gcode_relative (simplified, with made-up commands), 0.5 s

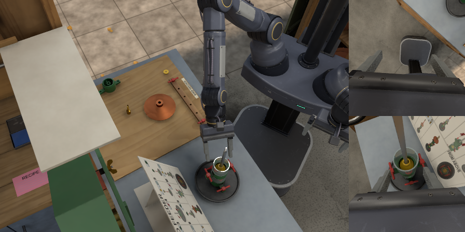R 575 -115 165, 48 43 -77, 67 -74 0, 72. L 413 163 300, 0 0 -100, 0 -100 0, 110. Base. Camera 1114 30 1306, -45 -27 -85, -53 85 0

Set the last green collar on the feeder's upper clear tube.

T1 G91 G1 X-42.2 Y-99.7 Z0.5 A0.0 B0.0 C-11.7 S76.4
T2 G91 G1 X-0.2 Y-0.3 Z0.1
